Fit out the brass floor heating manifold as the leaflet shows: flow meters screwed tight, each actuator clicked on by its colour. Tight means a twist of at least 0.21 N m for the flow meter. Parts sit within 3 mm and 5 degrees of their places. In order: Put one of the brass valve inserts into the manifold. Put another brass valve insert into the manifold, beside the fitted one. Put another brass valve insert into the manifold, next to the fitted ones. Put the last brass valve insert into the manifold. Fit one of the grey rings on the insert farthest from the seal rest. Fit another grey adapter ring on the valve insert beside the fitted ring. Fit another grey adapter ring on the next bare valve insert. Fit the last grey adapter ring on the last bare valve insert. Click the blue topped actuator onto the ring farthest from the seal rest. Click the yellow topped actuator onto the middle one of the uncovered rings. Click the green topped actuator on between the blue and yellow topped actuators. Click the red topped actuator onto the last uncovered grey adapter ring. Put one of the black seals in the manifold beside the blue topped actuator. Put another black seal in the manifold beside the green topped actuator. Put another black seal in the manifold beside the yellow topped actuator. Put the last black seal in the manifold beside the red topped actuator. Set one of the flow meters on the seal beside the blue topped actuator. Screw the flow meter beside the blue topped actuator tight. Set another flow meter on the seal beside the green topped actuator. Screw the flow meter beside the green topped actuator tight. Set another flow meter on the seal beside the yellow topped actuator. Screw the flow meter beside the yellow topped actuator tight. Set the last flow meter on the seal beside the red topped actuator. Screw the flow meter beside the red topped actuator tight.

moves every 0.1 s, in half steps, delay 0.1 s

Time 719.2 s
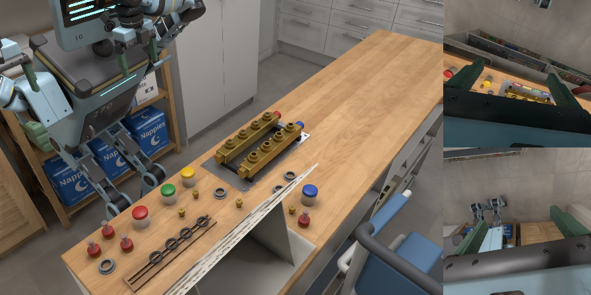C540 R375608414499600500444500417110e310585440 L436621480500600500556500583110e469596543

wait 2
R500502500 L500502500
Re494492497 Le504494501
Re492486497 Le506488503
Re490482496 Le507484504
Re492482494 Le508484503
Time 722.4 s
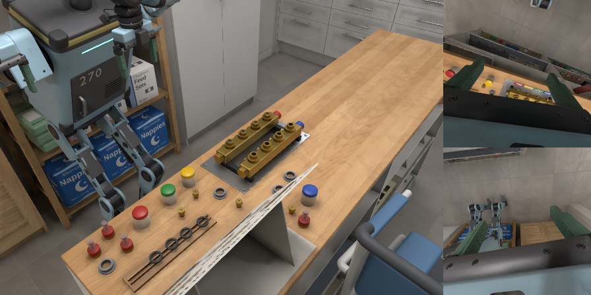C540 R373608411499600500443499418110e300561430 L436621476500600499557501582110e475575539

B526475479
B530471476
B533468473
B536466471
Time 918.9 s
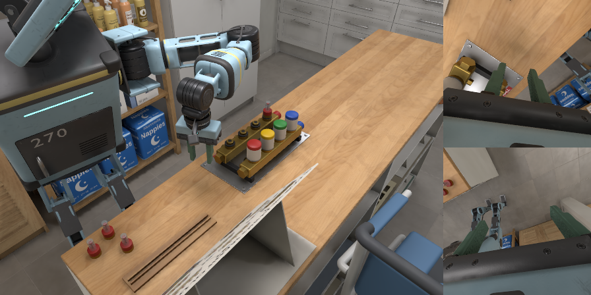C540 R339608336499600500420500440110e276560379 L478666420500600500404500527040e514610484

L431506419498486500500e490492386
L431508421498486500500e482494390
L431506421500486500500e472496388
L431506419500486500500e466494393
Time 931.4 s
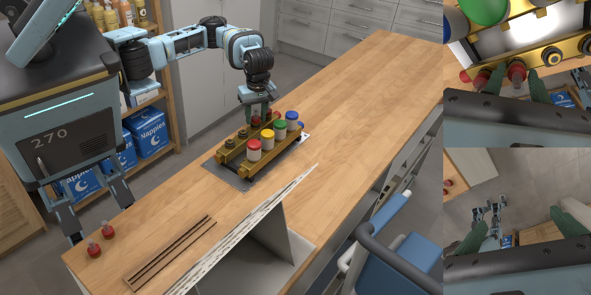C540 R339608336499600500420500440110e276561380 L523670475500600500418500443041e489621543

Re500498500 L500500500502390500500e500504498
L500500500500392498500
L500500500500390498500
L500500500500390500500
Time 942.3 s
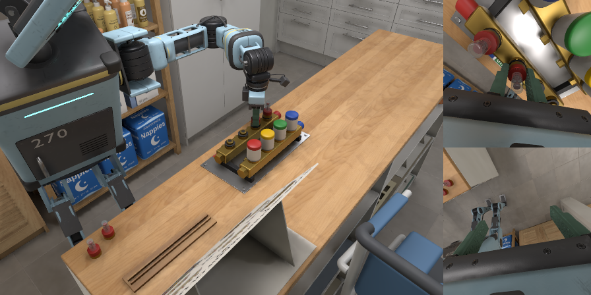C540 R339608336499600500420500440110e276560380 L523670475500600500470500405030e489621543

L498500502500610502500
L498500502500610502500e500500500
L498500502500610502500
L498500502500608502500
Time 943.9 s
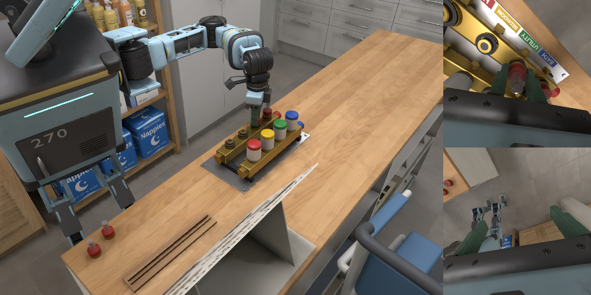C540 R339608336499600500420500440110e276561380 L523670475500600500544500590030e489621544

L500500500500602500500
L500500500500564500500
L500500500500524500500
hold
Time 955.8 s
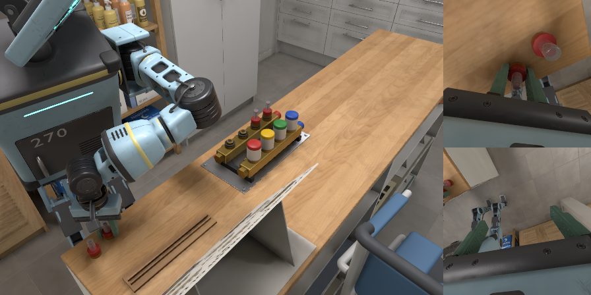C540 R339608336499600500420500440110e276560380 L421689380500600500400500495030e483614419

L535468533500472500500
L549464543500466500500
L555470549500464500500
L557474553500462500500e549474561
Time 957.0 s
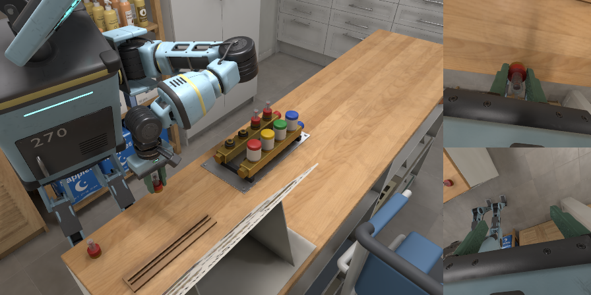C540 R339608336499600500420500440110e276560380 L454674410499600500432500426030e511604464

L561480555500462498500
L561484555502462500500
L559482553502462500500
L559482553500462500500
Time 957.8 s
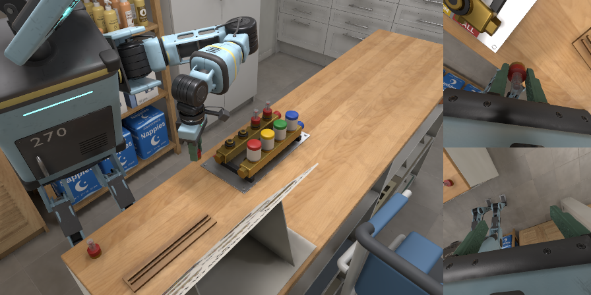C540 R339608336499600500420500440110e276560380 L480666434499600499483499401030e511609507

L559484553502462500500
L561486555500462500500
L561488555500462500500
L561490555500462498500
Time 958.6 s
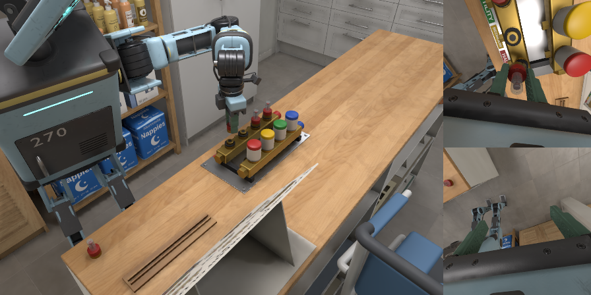C540 R339608336499600501420500440110e276560380 L507662458499600500539500408030e498619534

L532524528500472498500
L518520514500484500500
L506510506
L502502500
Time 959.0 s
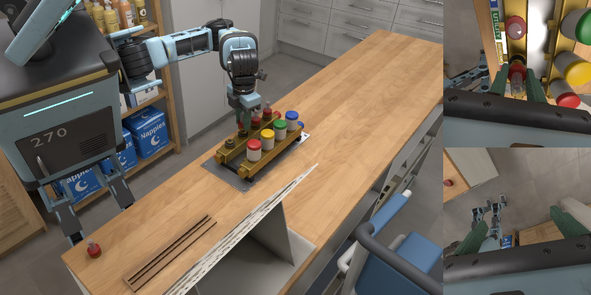C540 R339608336499600500420500440110e276560380 L513665463500600500554500416030e495621537

L500500500
L500500500
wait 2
L500502500
L500506500
L500510500
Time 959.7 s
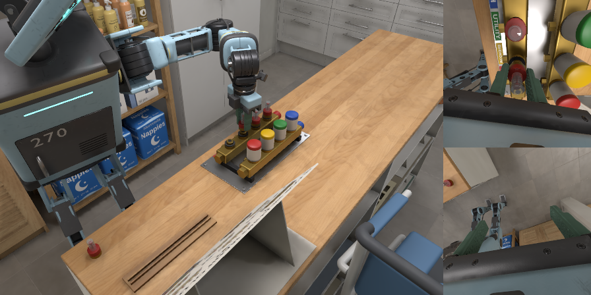C540 R339608336499600500420500440110e276560380 L513666463500600500554500416030e495621537

L500512500
L500514500
L498514500
L498510500
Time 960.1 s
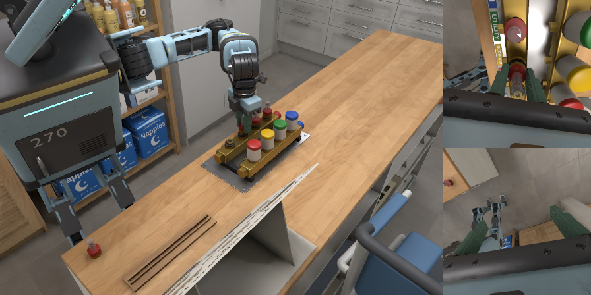C540 R339608336499600500420500440110e276560380 L513669463500600500554500416030e495621538

hold
hold
L500504500500546500500
L500504500500590500500
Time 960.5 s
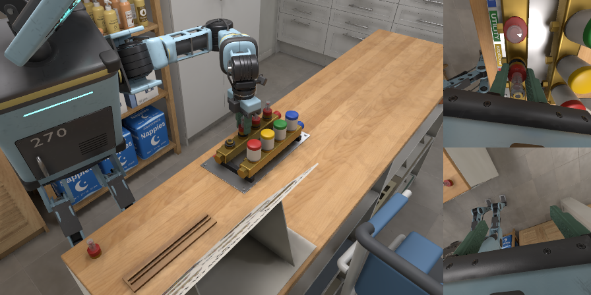C540 R339608336499600500420500440110e276560380 L513669463500600500534500406030e495621537

L500504502500608500500
L500504502500610500500e498502500
L500504502500610500500
L500504502500610500500
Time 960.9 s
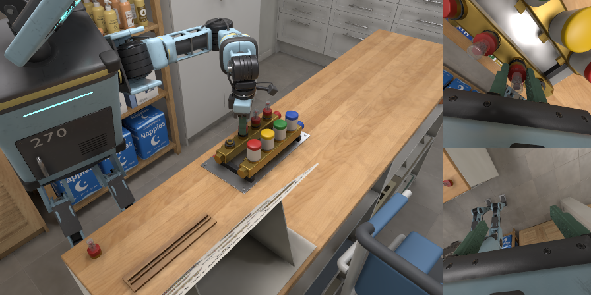C540 R339608336499600500420500440110e276560380 L513669463500600500455500410030e495621537

L500504502500610500500e498502500
L500504502500610500500
L500504502500610500500
L500504504500610500500
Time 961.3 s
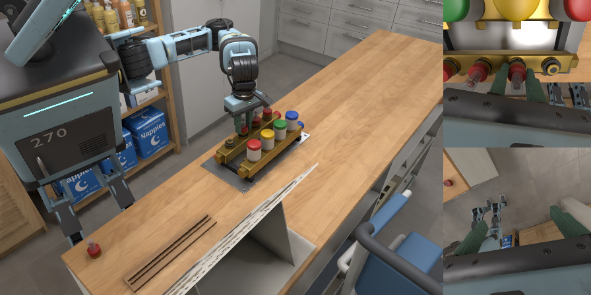C540 R339608336499600500420500440110e276560380 L512669463500600500408500461030e495621537

L500504504500610500500e498504500
L502504504500610500500
L502504504500610500500
L502504504502608500500
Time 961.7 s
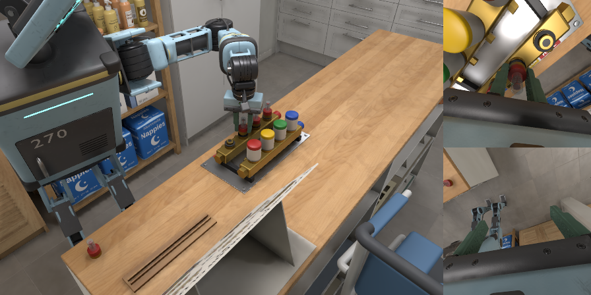C540 R339608336499600500420500440110e276560380 L512669463500600500409501541030e495621538

Re500498500 L502504504502608500500e500504498
L502504504500610500500
L502504504500610500500
L502504502502610500500
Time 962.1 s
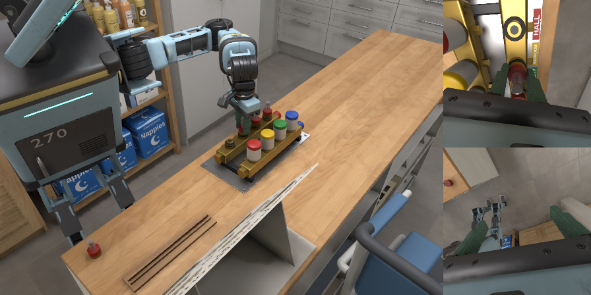C540 R339608336499600500420500440110e276560380 L512669463500600500476500597030e495621538

L504504502502610500500
L504504502500610500500e498504498
L504504502500610500500
L504504502500610500500
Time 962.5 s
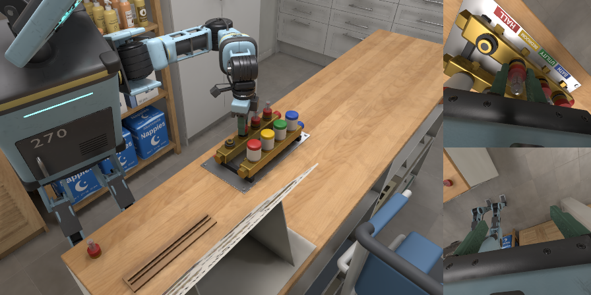C540 R339608336499600501420500440110e276560380 L512669463500600500545500589030e495621538

L502504502500610500500
Re500498500 L502504500500602500500e500504498
L502504500500564500500
L502502500500524500500
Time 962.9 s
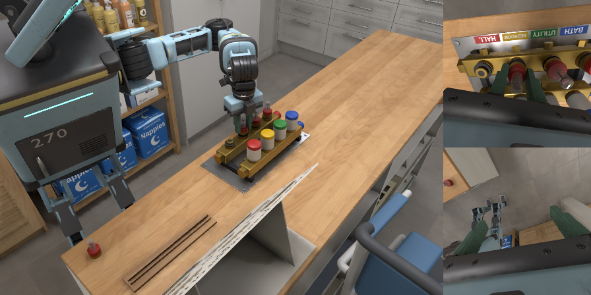C540 R339608336499600500420500440110e276560380 L512670463500600500591500541030e495621538

hold
hold
L502504500500502500511
hold
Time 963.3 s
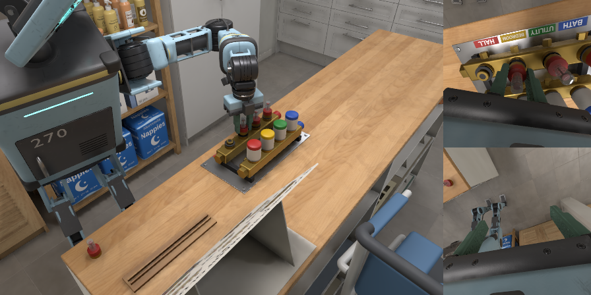C540 R339608336499600500420500440110e276560380 L512670463500600500592500539030e495621538

hold
hold
L500498500500492500500
L500498500500454500500
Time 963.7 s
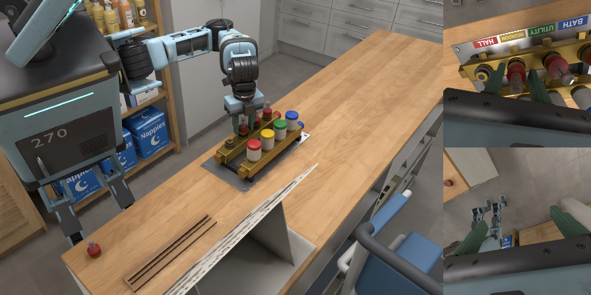C540 R339608336499600500420500440110e276560380 L513670463500600500591500541041e495621538

L500500500500412500500
L500500500500394500500
L500500500500392500500e498502498
L500500500500390500500
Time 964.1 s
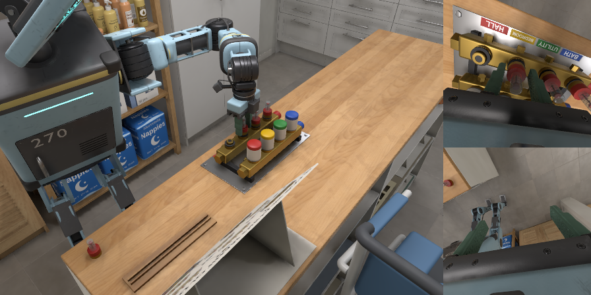C540 R339608336499600500420500440110e276560380 L513670463500600500532500595041e495621538

L500500500500390500500
L500500500502390500500
L500500500500390500500e500502498
L500500500500390500500
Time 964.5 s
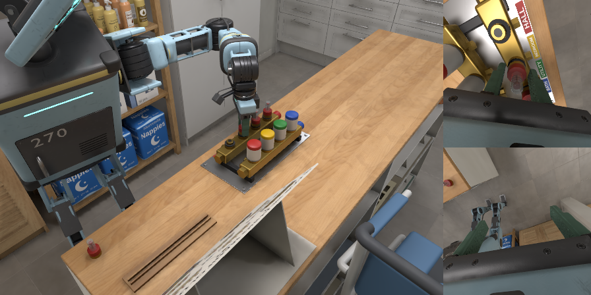C540 R339608336499600501420500440110e276560380 L513670463500600500452500588041e495621537

L498500500500390500500
Re500498500 L500498500500390500500e500504500
L500500500500390500500
L500500500500390498500
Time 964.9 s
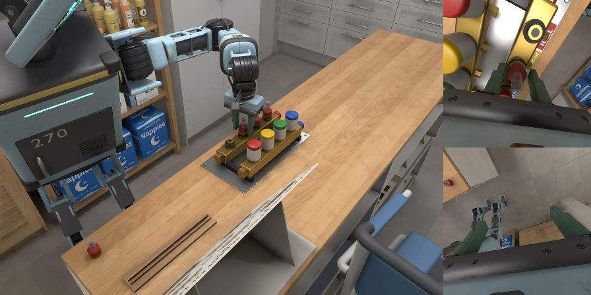C540 R339608336499600500420500440110e276560380 L513670463500600500403500524041e495621538

L498502500502390500500
L500500500500390500500
L500500500500390500500e498504498
L500500500500392500500
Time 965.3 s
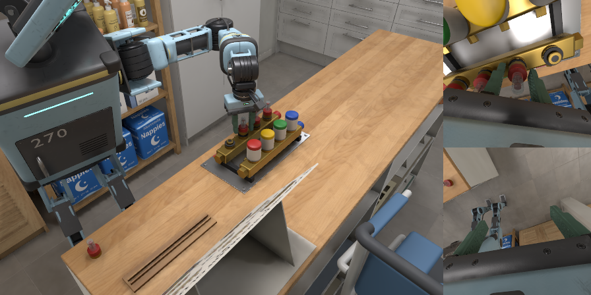C540 R339608336499600500420500440110e276560380 L512670463500600500411500454041e495621538

L500498500500392498500
L500500500502390498500
Re500498500 L500500500500390500500e502504498
L500500498500390500500
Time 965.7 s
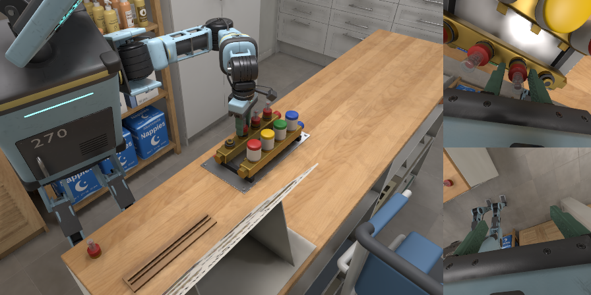C540 R339608336499600500420500440110e276560380 L512670463500600500472500404041e495621537

L500500500500390500500
L500500500500390500500
L500498500500390500500
L500500500500390500500e498502498
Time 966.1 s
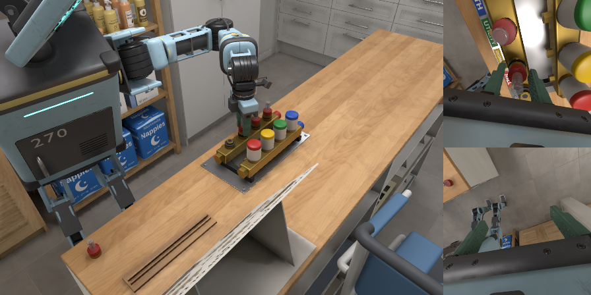C540 R339608336499600500420500440110e276560380 L512669463500600500552500415041e495621538

L500500500500390500500
L500500500500390500500
L498500500502398500500e500502498
L500500500502436500500
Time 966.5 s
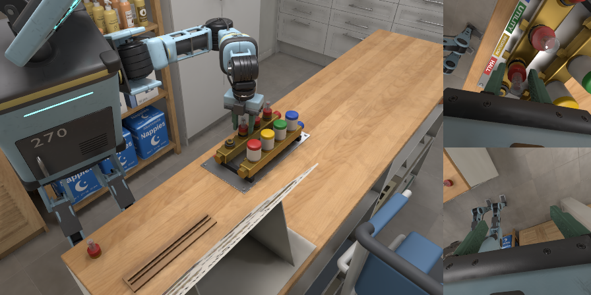C540 R339608336499600500420500440110e276560380 L512670463500600500598500478041e495621537

L500500500500478500500
L500500500
L500500500500500500460
hold
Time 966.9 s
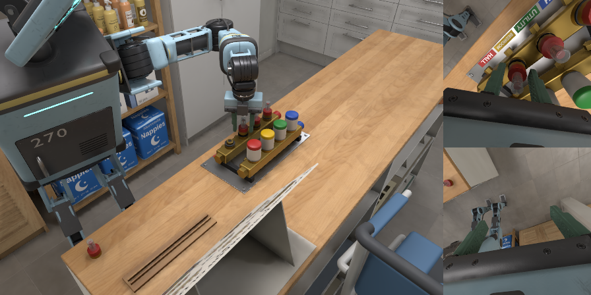C540 R339608336499600500420500440110e276560380 L512670463500600500599500488030e495621537

hold
hold
L500500500500508500500
L500500500500546500500
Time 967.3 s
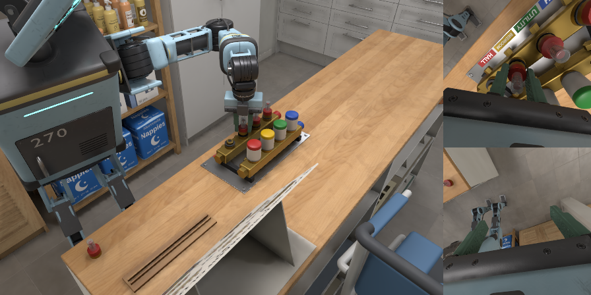C540 R339608336499600500420500440110e276560380 L512670463500600500599500486030e495621537

L500500500500588500500
L500500500500606500500
L500500500500610500500e498504500
L500500500500610500500
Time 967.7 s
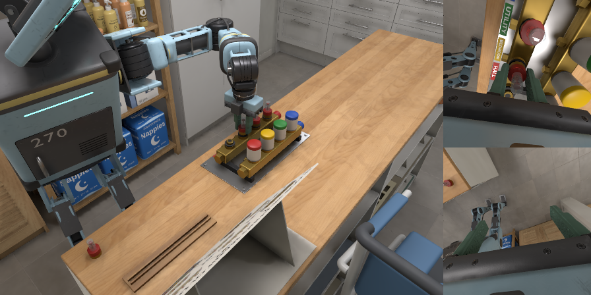C540 R339608336499600500420500440110e276560380 L512670463500600500565500424030e495621537

L498500500500610502500
L498500500500610502500
L498500500500610502500e498502500
L498500500500610502500
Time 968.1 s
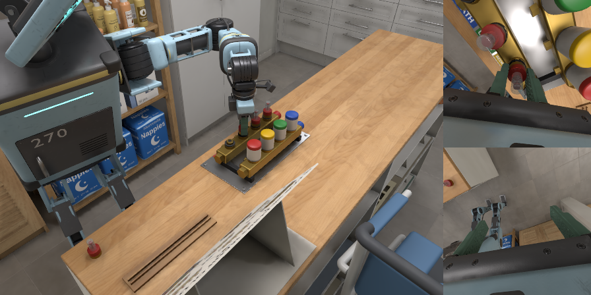C540 R339608336499600500420500440110e276560380 L512670463500600500488500401030e495621537

L498500500500610502500
L498500502500610502500
L498500502500610500500e498504500
L498500502500610500500
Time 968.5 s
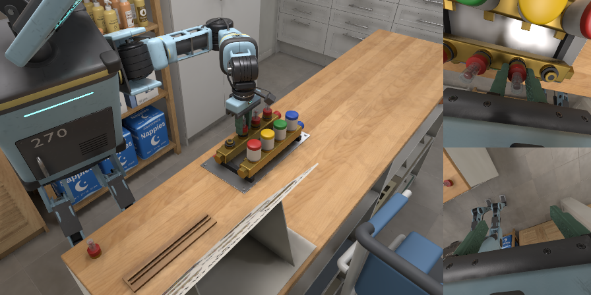C540 R339608336499600500420500440110e276560380 L512670463501600500419500441030e495621537

L500500502500610502500
L500500502500610502500
Re500498500 L500500502500610502500e500504500
L500500502500610502500
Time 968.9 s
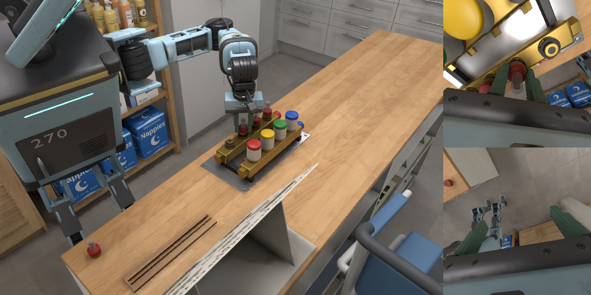C540 R339608336499600500420500440110e276560380 L512670463500600500404500529030e495621537

L500500502500610500500
L500500502502610500500
L500500502502610502500e500502498
L500500502500610502500
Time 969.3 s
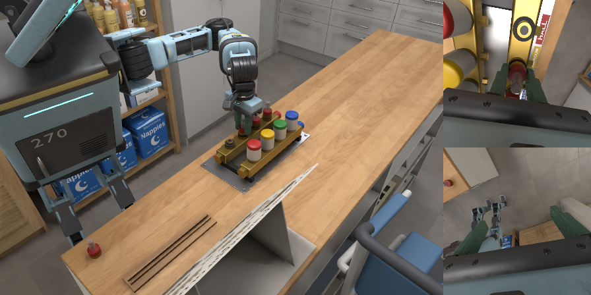C540 R339608336499600500420500440110e276560380 L512670463500600500457500590030e495621538

L500500502500610500500
L500500502502610500500
L500500500502610500500e500502496
L500500500500610500500
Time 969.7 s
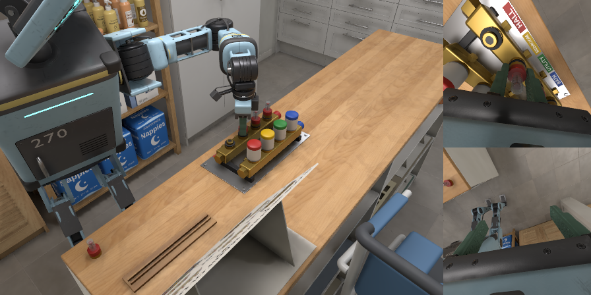C540 R339608336499600500420500440110e276560380 L512670463500600500527500596030e495621538

L500500500500610500500
L500500500502610500500
L500500500500602500500
L500500500500564500500
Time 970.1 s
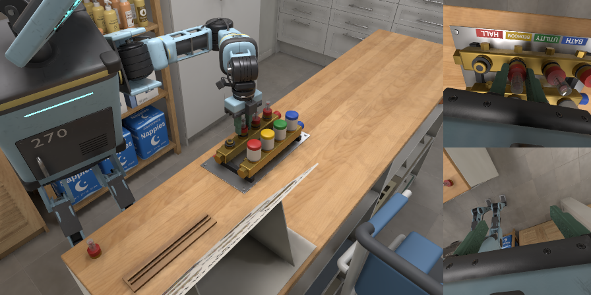C540 R339608336499600500420500440110e276560380 L512670463500600500588500548030e495621538

L500500500500524500500
hold
hold
L500500500500500500511
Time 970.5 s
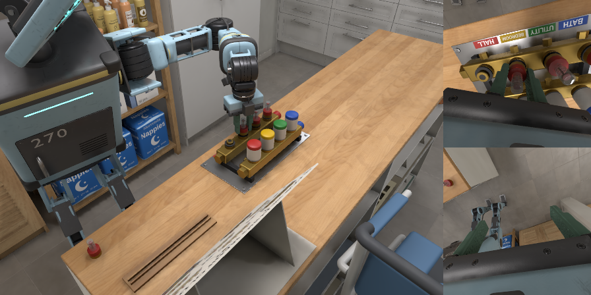C540 R339608336499600500420500440110e276560380 L512670463500600500592500538030e495620538

Re500498500 Le500508498
hold
hold
L500502500502492500500
